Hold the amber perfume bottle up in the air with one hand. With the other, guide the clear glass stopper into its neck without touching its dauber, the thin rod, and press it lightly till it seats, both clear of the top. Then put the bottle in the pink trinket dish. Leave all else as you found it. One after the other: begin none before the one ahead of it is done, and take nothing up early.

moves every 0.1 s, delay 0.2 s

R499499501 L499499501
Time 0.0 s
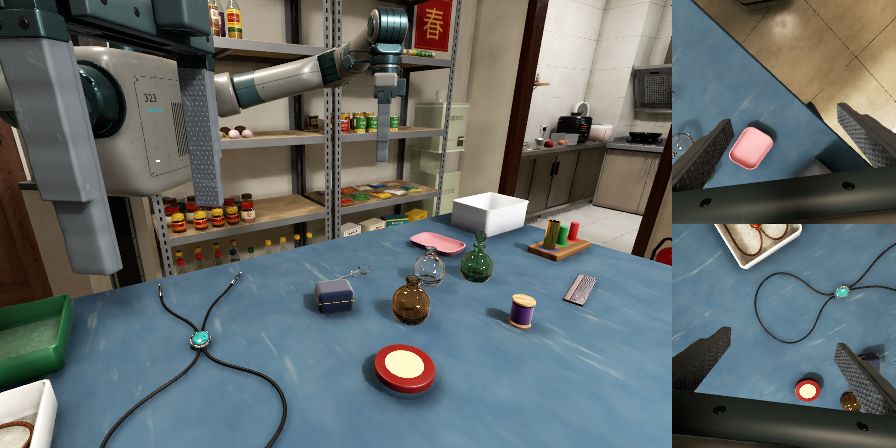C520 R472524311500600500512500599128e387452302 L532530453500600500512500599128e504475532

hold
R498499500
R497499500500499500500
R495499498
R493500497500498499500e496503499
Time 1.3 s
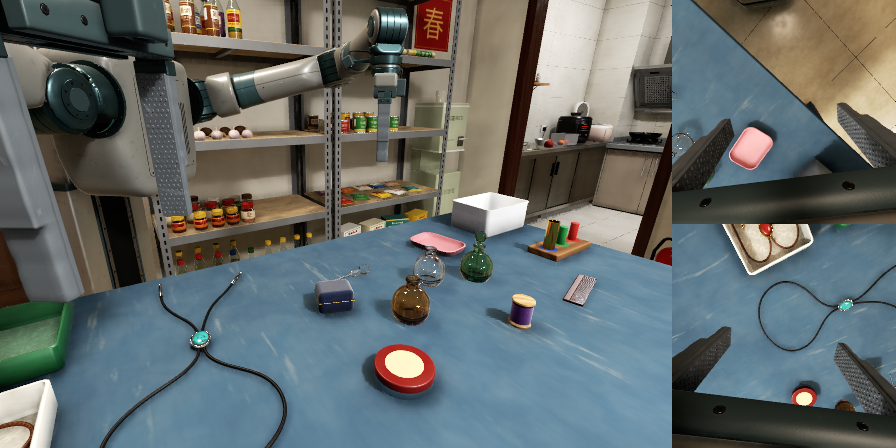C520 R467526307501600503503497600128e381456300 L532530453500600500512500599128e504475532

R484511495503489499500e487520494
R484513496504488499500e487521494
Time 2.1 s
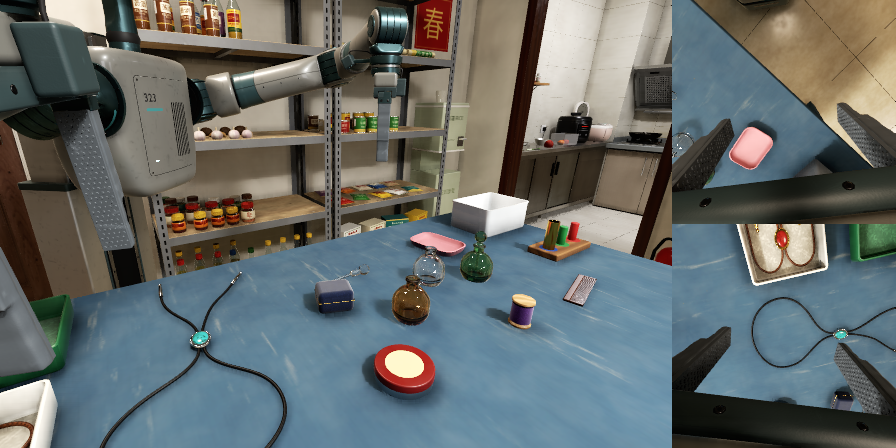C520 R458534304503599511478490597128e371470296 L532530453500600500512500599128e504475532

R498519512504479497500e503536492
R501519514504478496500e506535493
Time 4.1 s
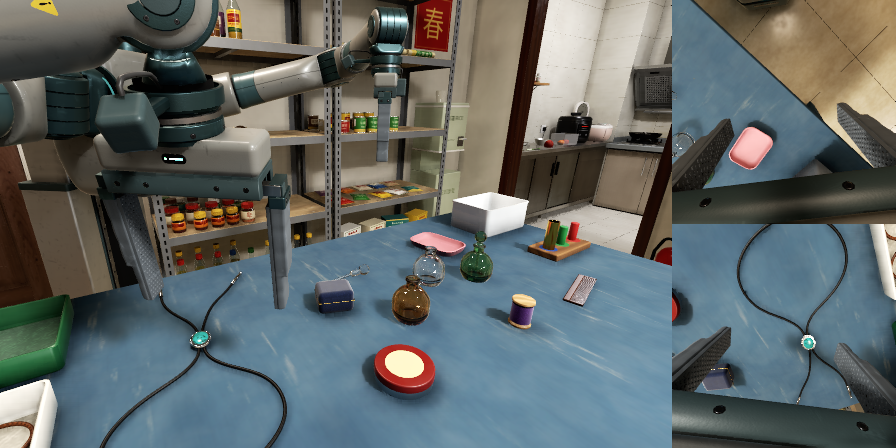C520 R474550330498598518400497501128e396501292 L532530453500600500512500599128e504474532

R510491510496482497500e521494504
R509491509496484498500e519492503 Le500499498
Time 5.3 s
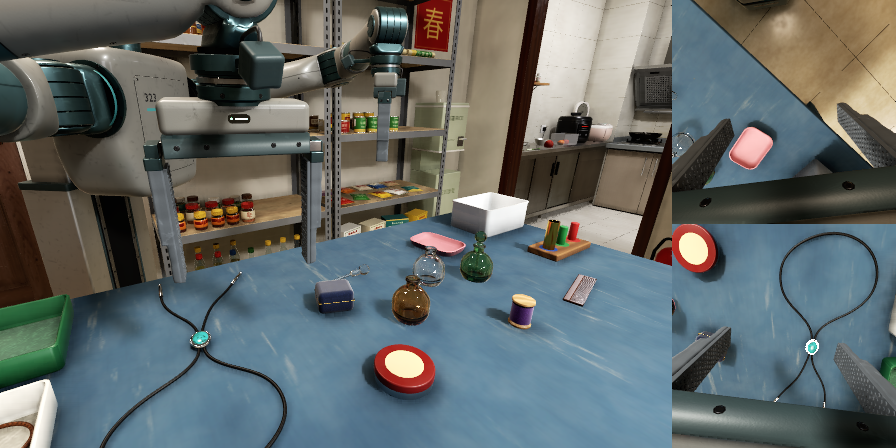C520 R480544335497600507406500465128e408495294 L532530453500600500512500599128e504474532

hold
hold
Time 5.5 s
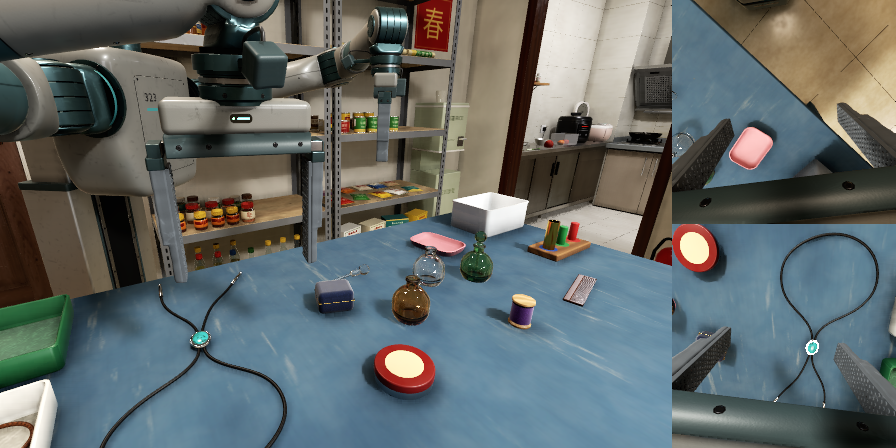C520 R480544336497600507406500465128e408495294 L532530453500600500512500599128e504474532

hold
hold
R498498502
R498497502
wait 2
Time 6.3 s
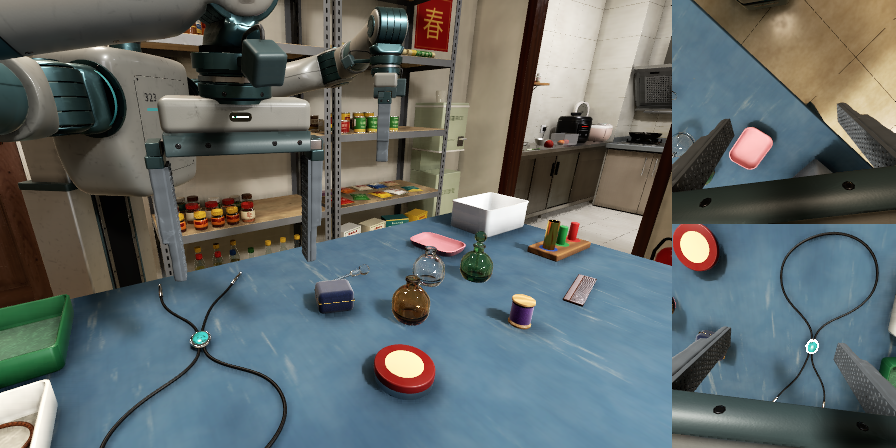C520 R480544336497600507406500465128e408495294 L532530453500600500512500599128e504474532

R499499501500494500500 L498501491498495502474
R498499501500489500500 L497504481495490505500
R498499501500485500500 L497506472494486507461
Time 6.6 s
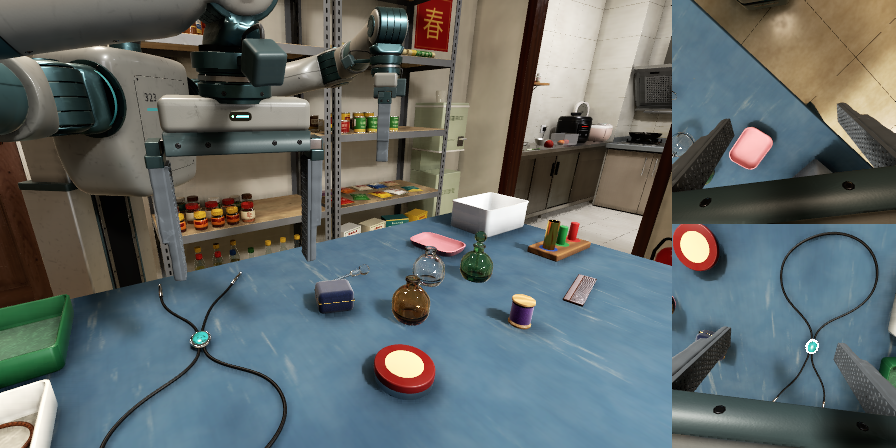C520 R480544336497600507407500464128e408495294 L532530452500600500512500599128e504474532

R498499501500481500500 L497507465492483509500
R499499501500479501500 L497508460491481510460
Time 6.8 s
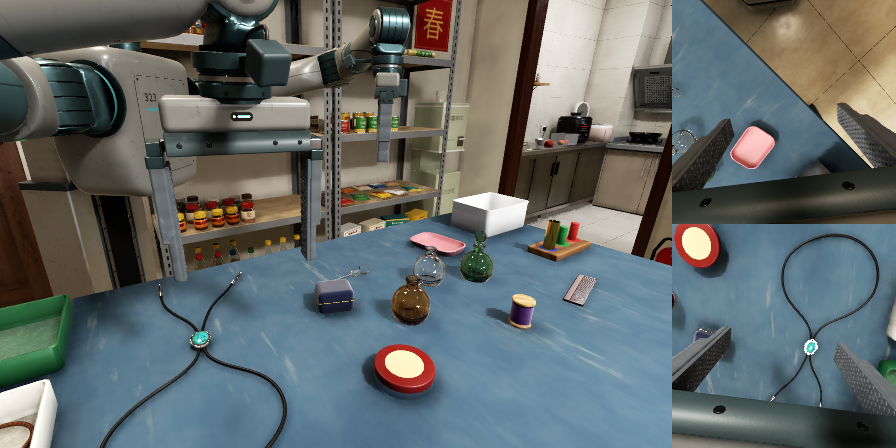C520 R480544336496600507409500458128e408495294 L531531449497600497506503600128e504476529

R499499501501477501500 L497508458491479510462
R499499501501477501500 L497508457491479511500
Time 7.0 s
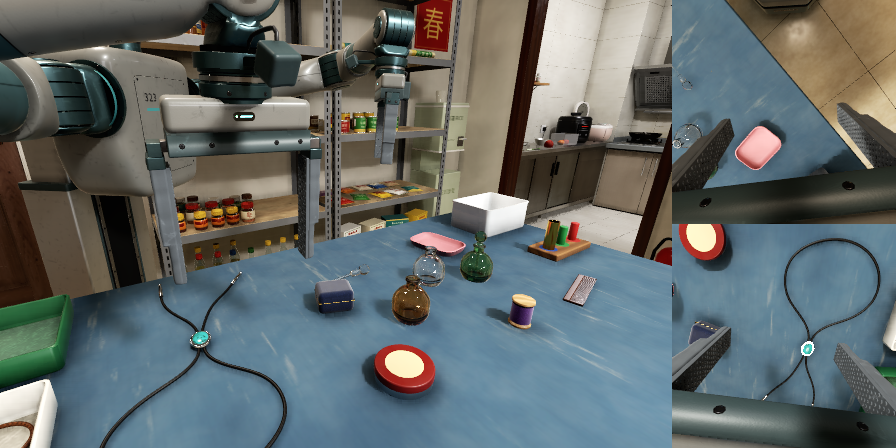C520 R480544336496600507412500452128e409495294 L531532445494600494499506600119e505477528

R498499501501477501500 L497507457490479511500
R498499501500477501500 L497507457490479511500
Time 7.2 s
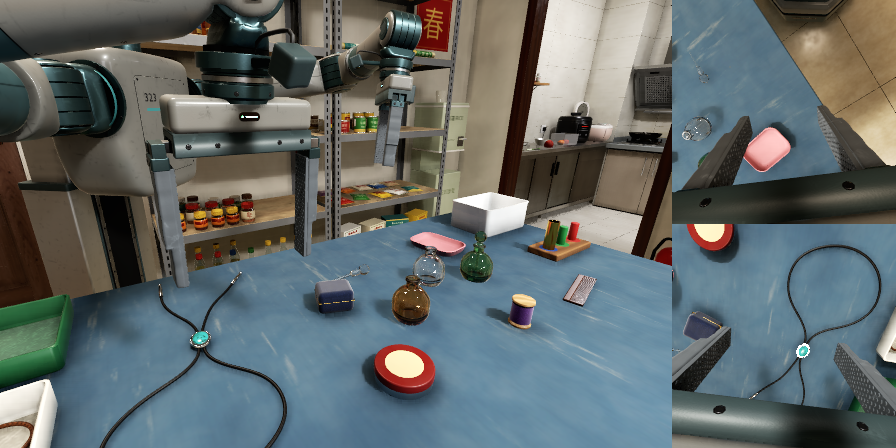C520 R480544336494600507419499442128e410495294 L531533439489599489488510599081e506480524

R498498501500477501500 L497508457490479510500e502516481
R499498501500477500500e507498502 L497507457490478510500
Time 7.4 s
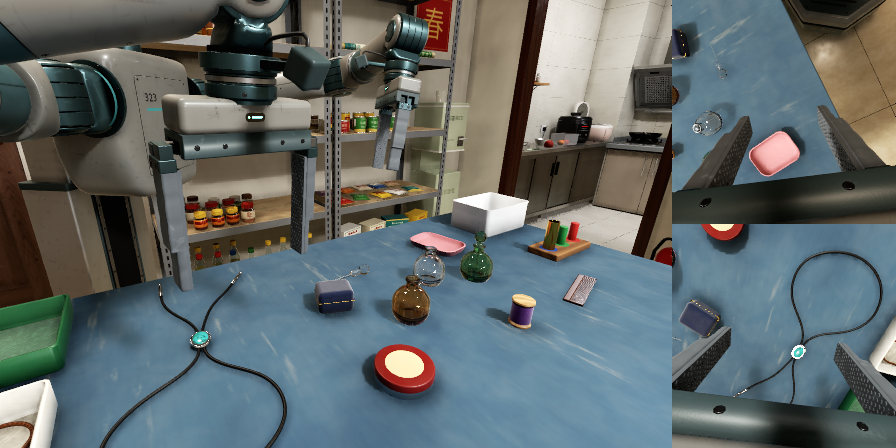C520 R480544336493600506429499430128e411495294 L531535430484597481473514595081e506484519

R499498500500477500500 L498507457490478510500
R498498500500477500500 L498506457490479511500
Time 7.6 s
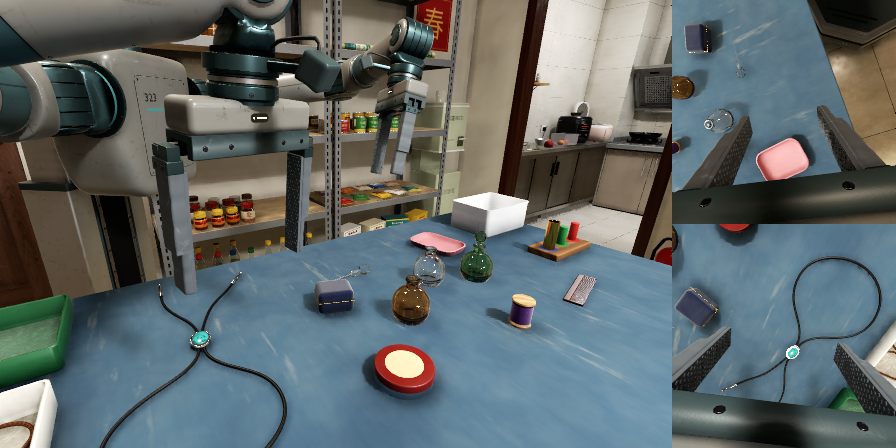C520 R480544336492600506436499423128e411496294 L530536425482595476465516592081e507485518

R498499500500477501500 L499507457490479511500
R499499501501477501500 L499507457490479511500
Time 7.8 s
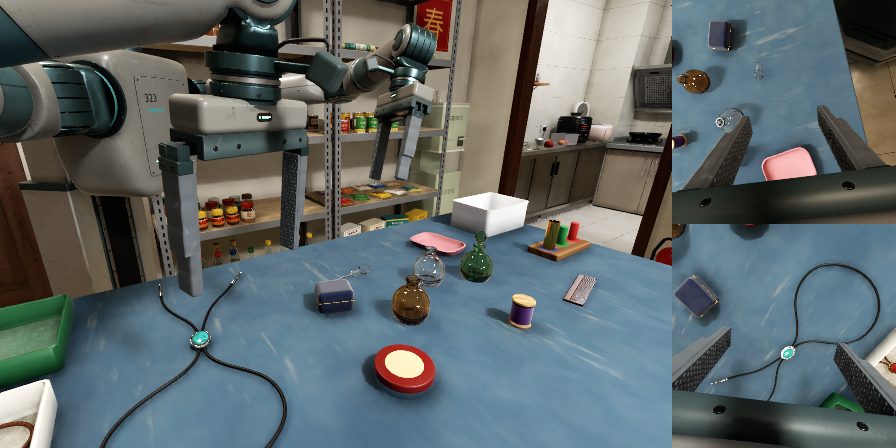C520 R480544336491600505446499416128e412495295 L530537418480593469453519586081e507487515

R499499501501477501500 L499507457491479511500
R499499501501477501500 L499507457491479510500
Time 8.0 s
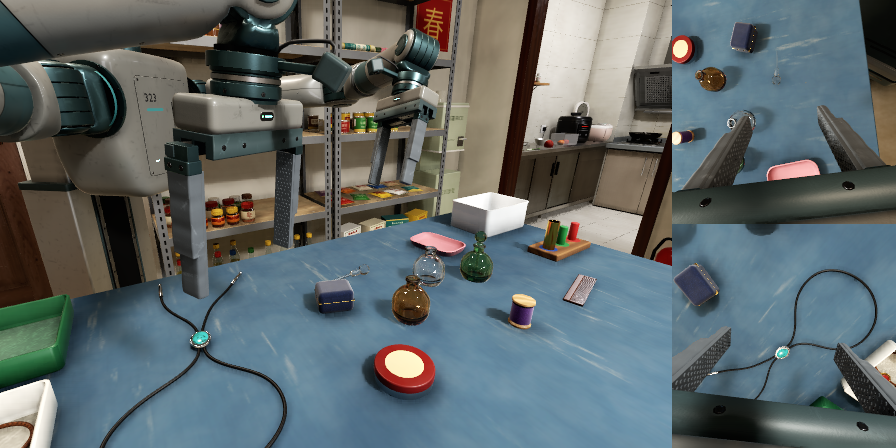C520 R479544335490599503456499410128e412495295 L530538411478590462443520580081e507490513

R498499501500477501500 L499506457490479510500
R499499500500477501500 L499506457490479510500e499519487
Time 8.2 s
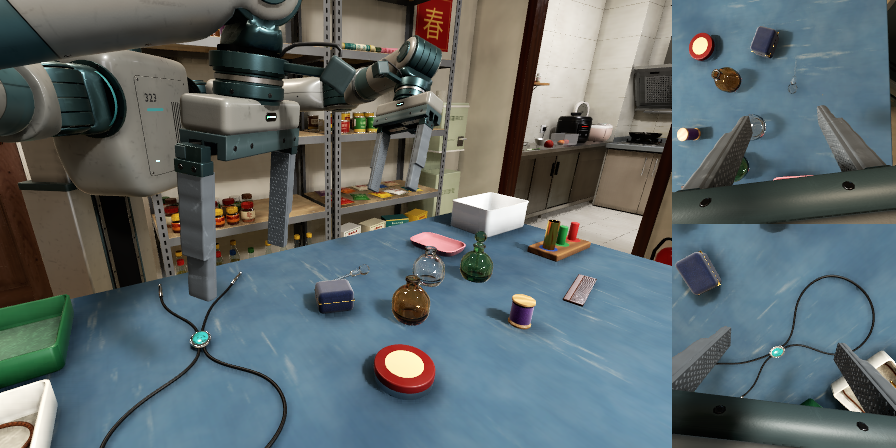C520 R479544335489599503468499405128e413495295 L530540405478587455433520572081e507493510

R499498500500477501500 L501506458490478510500e499517487
R499498500500477501500 L501507458490478511500e499517485
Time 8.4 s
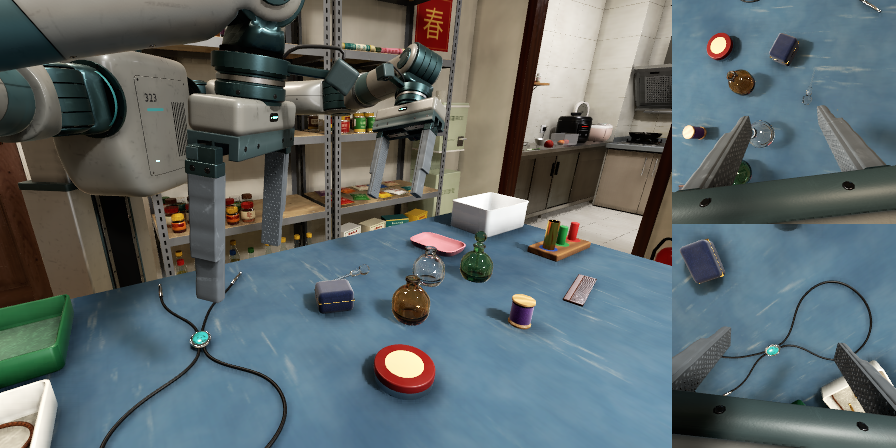C520 R479544335488599501483499401128e414495295 L531541396479582447423519561081e507497507

R499498500500477501500e504498501 L501510458490478511500
R499499500500477500500 L501512458490479511500
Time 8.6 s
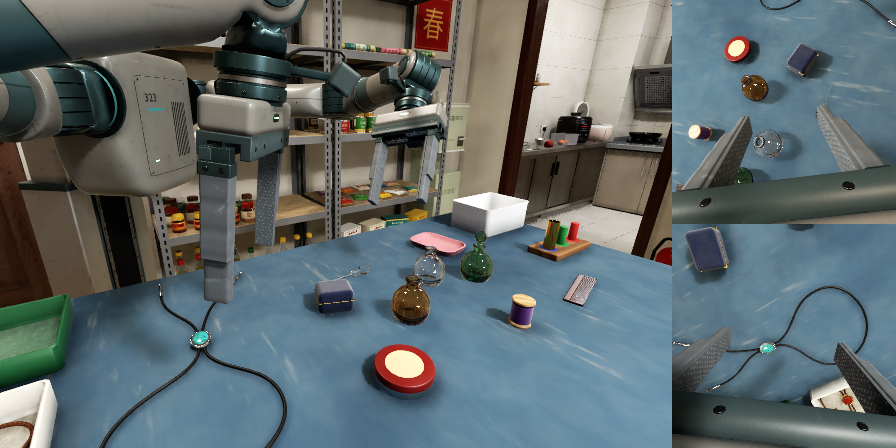C520 R479544335488599500492499400128e415495295 L531542391480579442417518553081e507498506

R499498501501477501500 L501516458490479510500
R499499501501477501500 L500521458490479510500
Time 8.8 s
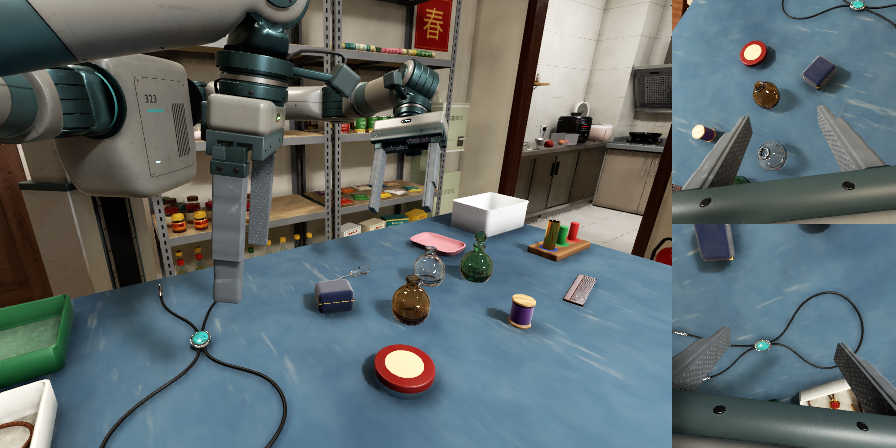C520 R479544335487599499504499400128e415496296 L531544384482575436410515542081e507501504

R499499501501477501500 L501523459490479510500
R499499500500479500500 L502523462491480510500
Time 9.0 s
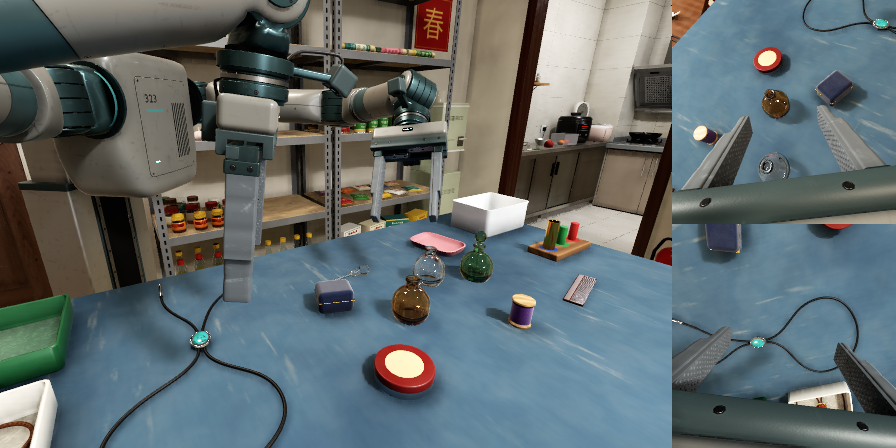C520 R479544335487599497517500401128e416495296 L532546378486571431406511531081e506504502

R499499501500483500500 L501519469493484508500
R499499501500487500500 L500514478494488506500
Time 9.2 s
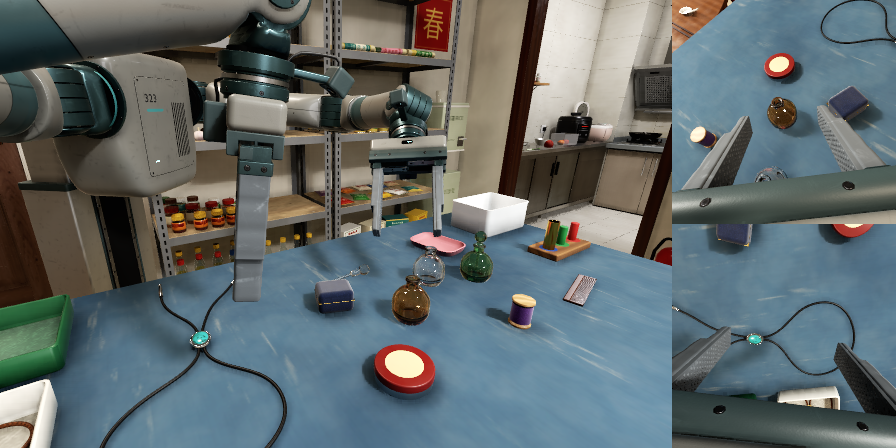C520 R479544335487599496532501405128e416495296 L532550370491566425402506517081e505509499

L500508487
hold
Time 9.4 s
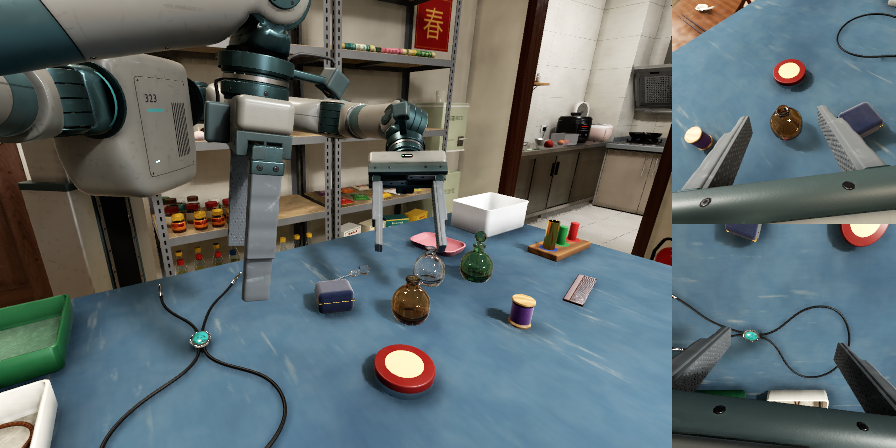C520 R479544335488599495539500408128e416495296 L532553365494563423401503510081e505511497

hold
hold
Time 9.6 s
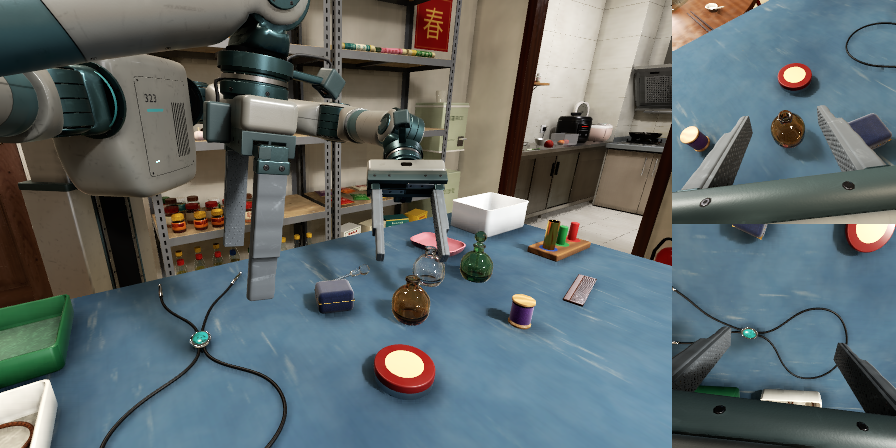C520 R479544335488599495544501410128e416495296 L533555363496561421400500505081e505513496

hold
hold
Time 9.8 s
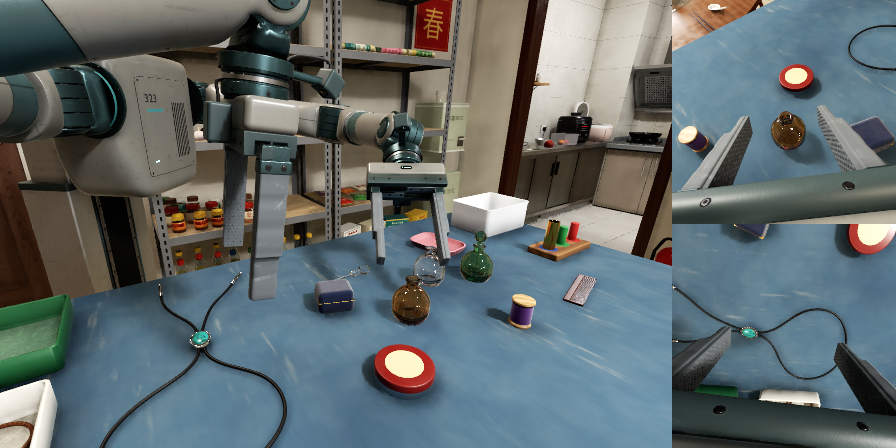C520 R479544335488599494545501411128e417495296 L533555362497560420400500504081e504513496

hold
L498498502
hold
R499498501 L498497502
hold
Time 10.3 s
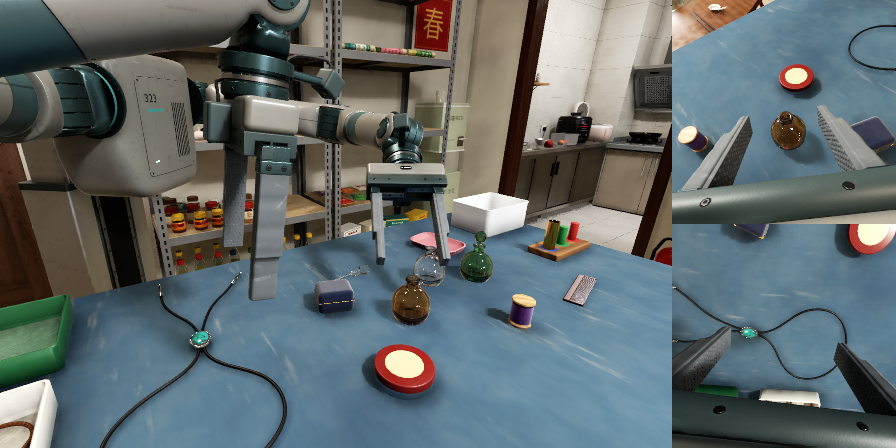C520 R479544335488599495545501411128e417495296 L533555362497560420400500504081e504513496

hold
hold
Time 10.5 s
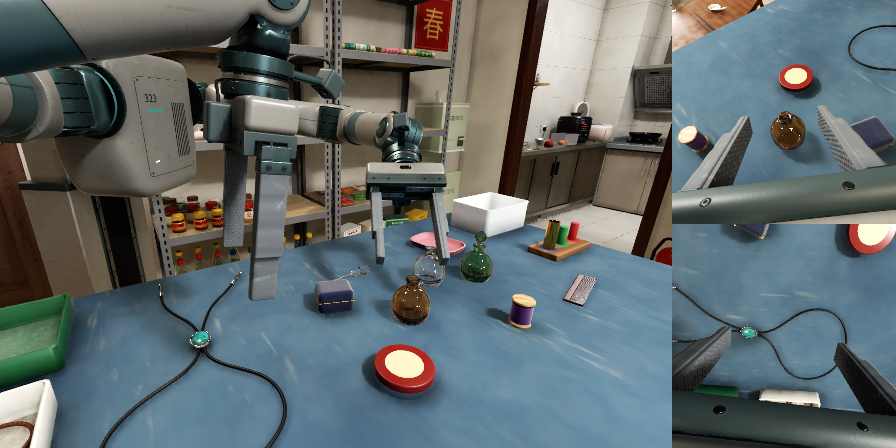C520 R479544335488599494545501411128e416495296 L532555362497560420400500504081e505513496

L499505499500499500500
L499512495
L498523490
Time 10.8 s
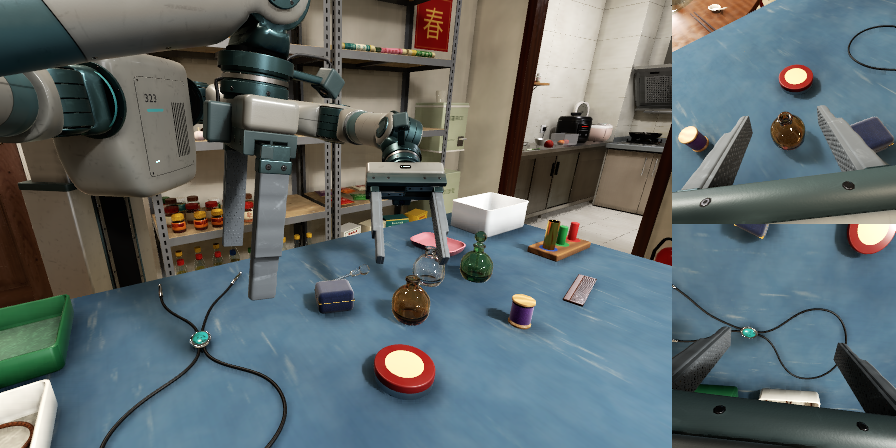C520 R479544335488599495545501411128e416495296 L532555362497560420400500504081e505513496

L498530487
L498533487
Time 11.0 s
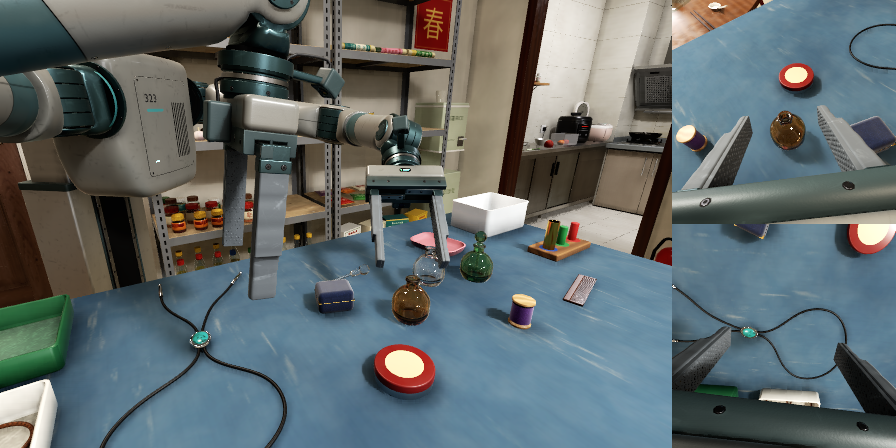C520 R479544335488599494545501411128e416495296 L532557361497560420400500503081e504514495

L498530488
L498523491
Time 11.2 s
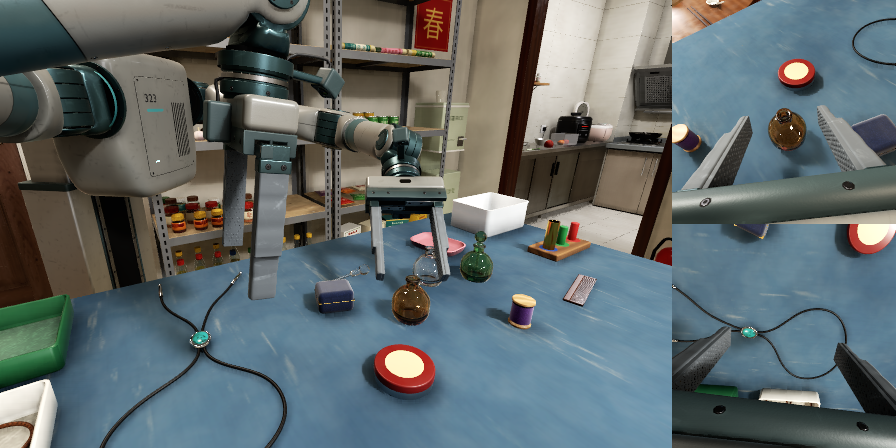C520 R479544335488599494545501411128e416495296 L532562359497561420400500503081e503517493

L498515494
hold
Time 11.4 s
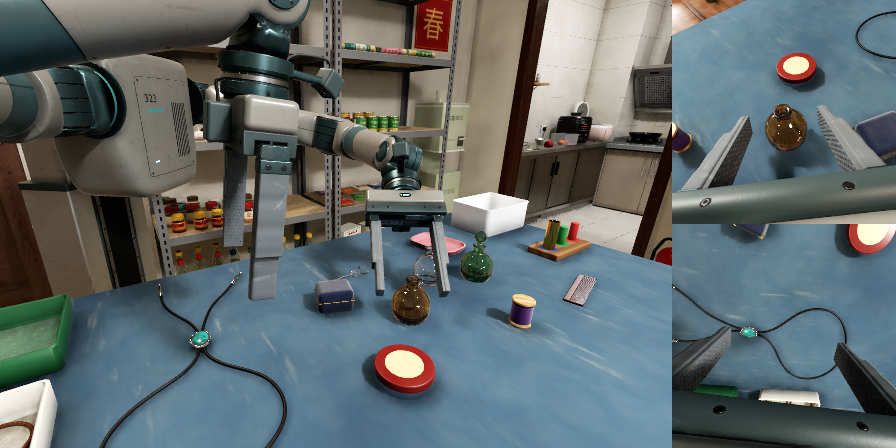C520 R479544335488599495545501411128e416495296 L532567357497560420400500503081e502520490

hold
hold
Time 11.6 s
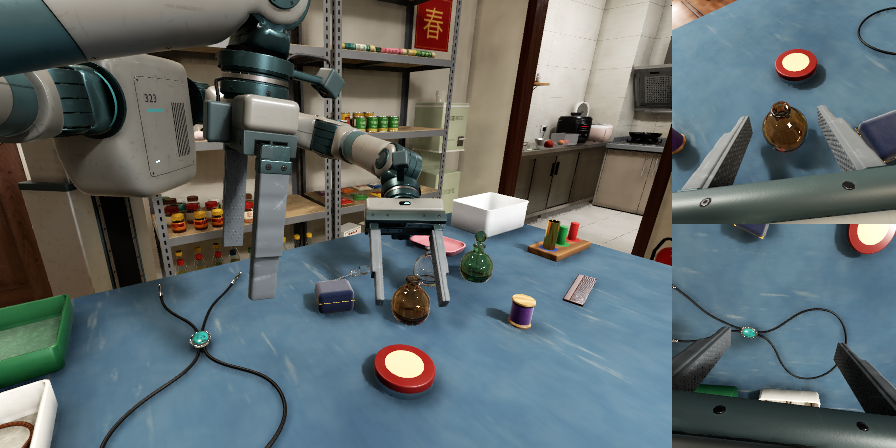C520 R479544335488599494545501411128e417495296 L532570356497560420400500503081e501523489

L499499501500500500460
L499499501500500500460
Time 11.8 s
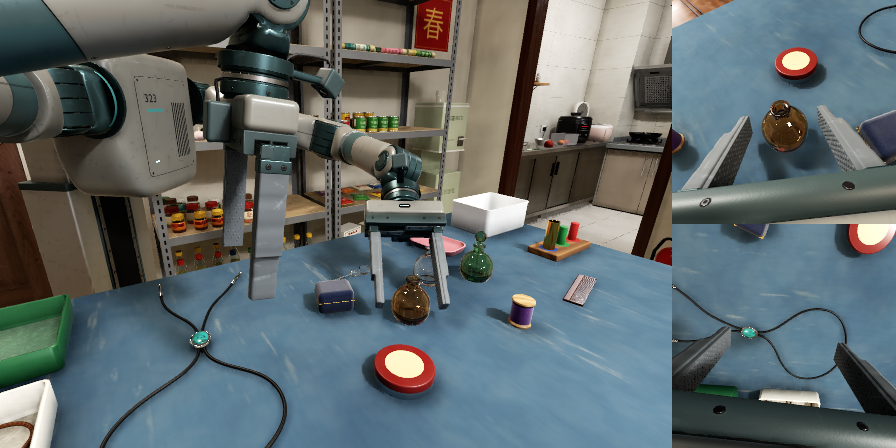C520 R479544335488599494545501411128e417495296 L532570356498560420400500503081e501523488

L499499501500500500461
hold
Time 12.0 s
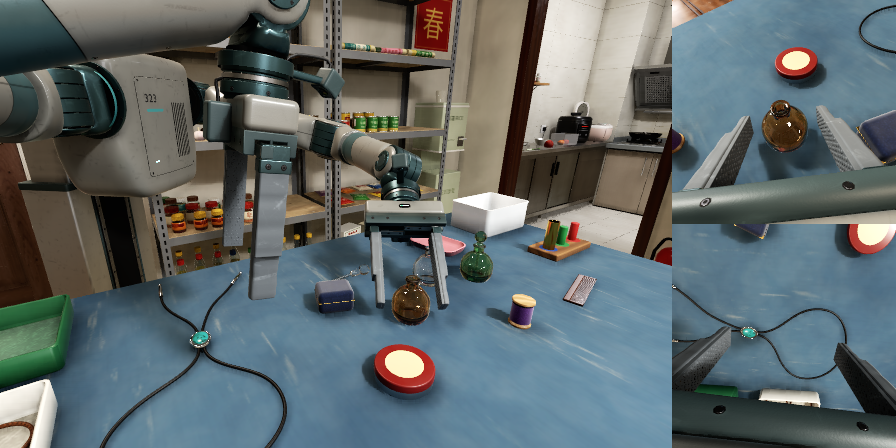C520 R479544335488599494545501411128e417495296 L532570356498560420400500503063e501523488

L499497501
L499491501e501492497
R500499502500500500460 L499481501
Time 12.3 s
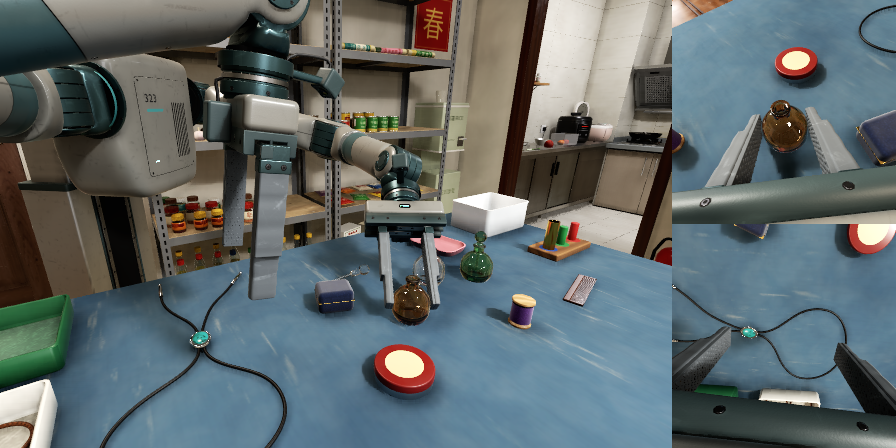C520 R479544335488599495545501411128e417495296 L532570356497560420400500503053e501523488

R503499507500500500460 L499464501
R508500515500499500460 L499450502
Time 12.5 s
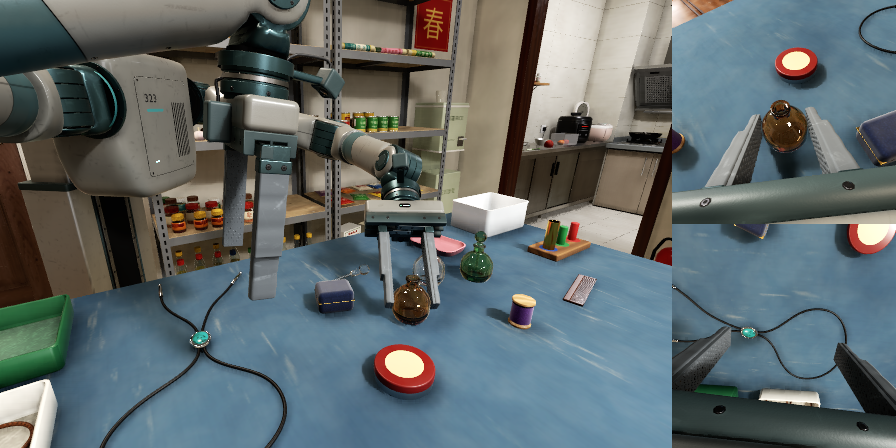C520 R479544335488599495545501411125e417495296 L532570355497561420400500503053e501523488

R517501527499499500460 L502442507
R525501539499500500460 L505443515
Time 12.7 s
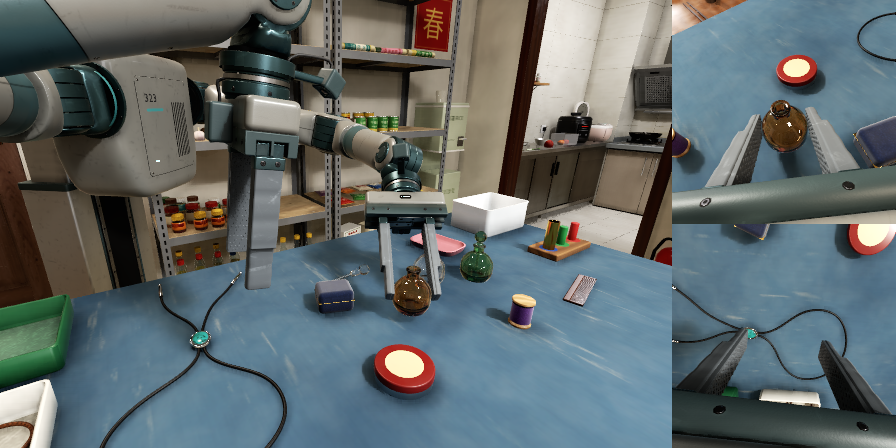C520 R480544335488599495545501411088e417495296 L532565355498560420400500503053e502520488

R532502549499500500488 L511453529
R536502555e556496525 L517466543499499500500e511483535
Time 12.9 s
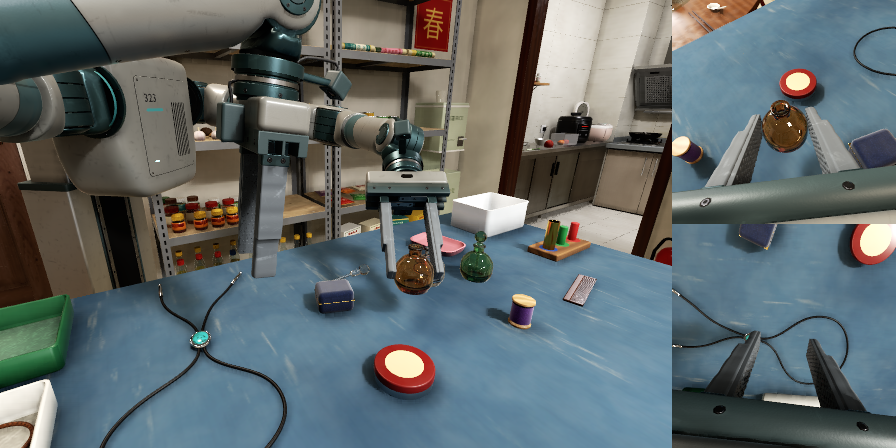C520 R482544339488599494545501411048e420495297 L532556356498561420400500503053e503514489

R537503557e555488528 L523477555
R538502558e554485531 L526485562
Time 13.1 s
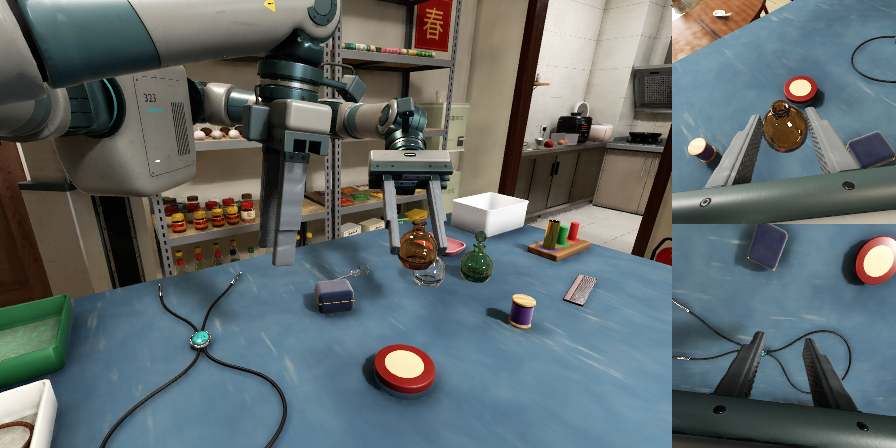C520 R487545347487599494545500411048e428495300 L534548360498561421400500503053e504510492

R538502558 L527489566
R538503557 L527492567500500500500
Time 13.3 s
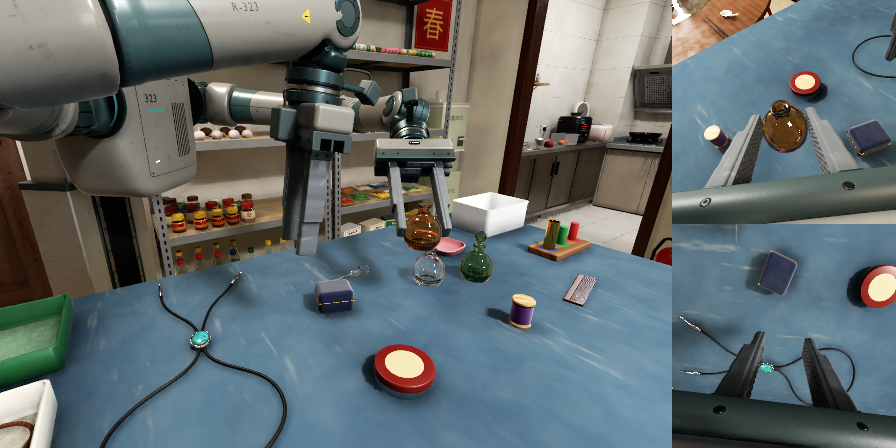C520 R493546355487599494545500411046e436494304 L538545369499560420400500502053e506508499

R538504557 L527495567
R537507556 L528498567500499500500
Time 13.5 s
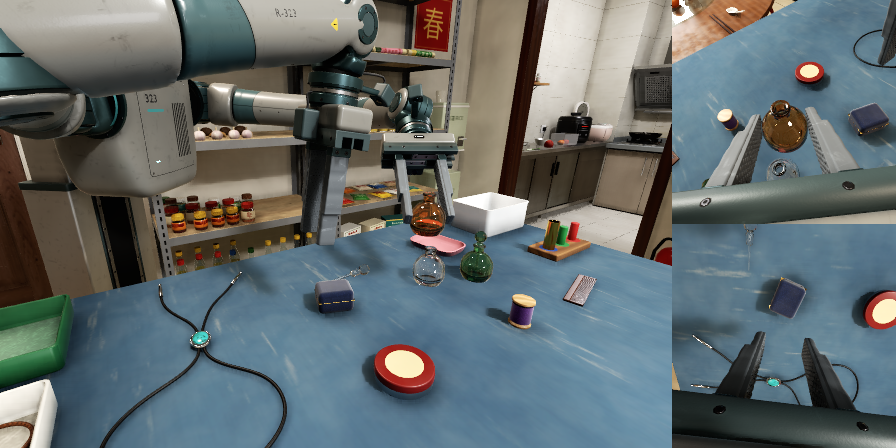C520 R499546364487599494545500411046e445491309 L542544379499560420400500502053e507507508

R534514553 L528501568e498507547
R531524548 L528502568
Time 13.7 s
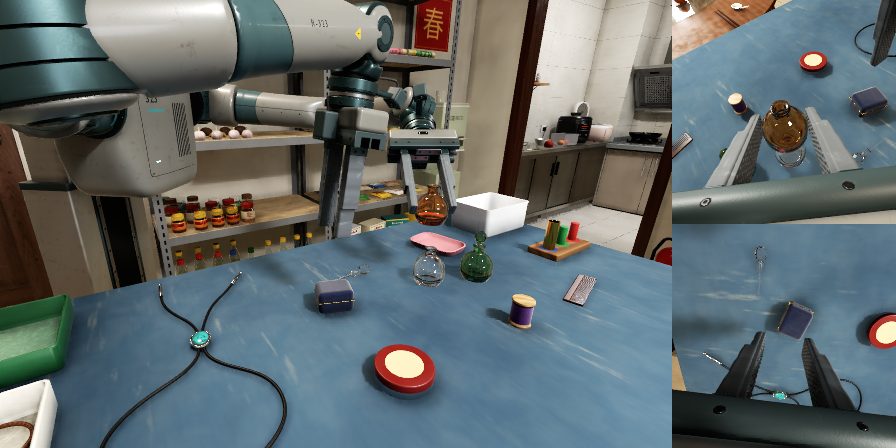C520 R505547373487599494545500411046e453491315 L546543389499560420400500502053e507508516

R526534541e534515535 L527503566500499500500
R521540534e527519529 L525503562
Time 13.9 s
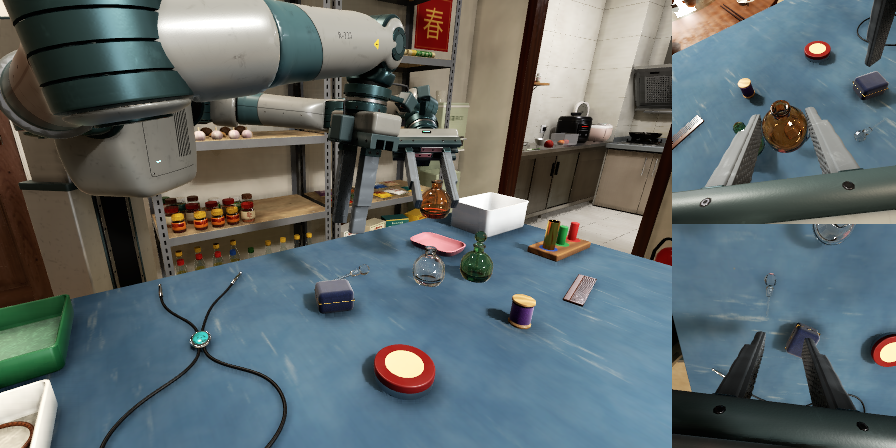C520 R511549381487599494545500411046e460491322 L551544399500560420400500501053e507510524

R516538526e520519522 L521503551
R511530519e515517517 L515501538
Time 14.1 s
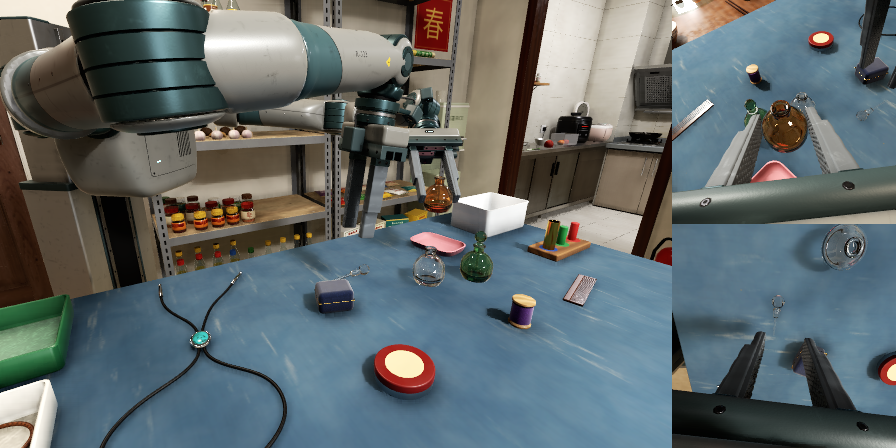C520 R515554387487599493545500411046e466494327 L555544409500560420400500500053e506510531

R506519511500500499500e510512511 L509500523
Re505507506
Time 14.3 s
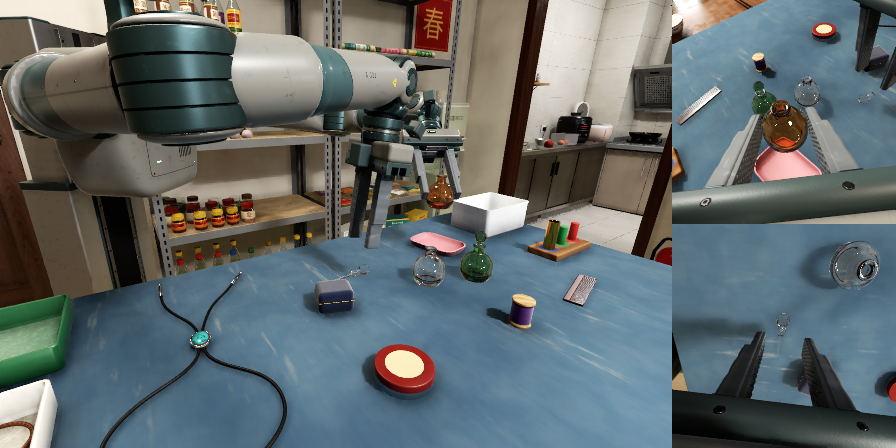C520 R517560391487599493545500411046e469496331 L559545418500560420400500500053e505511537

hold
hold
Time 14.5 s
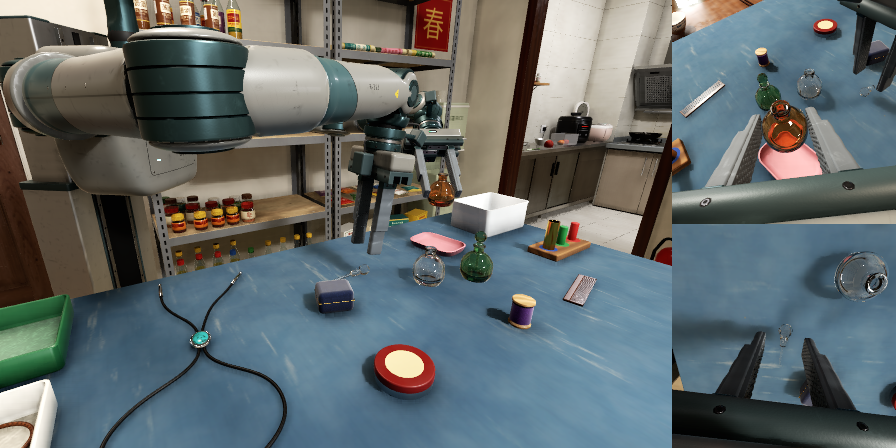C520 R518564393487599493546500411046e471498333 L560545421500560420400500500053e505512539

hold
hold
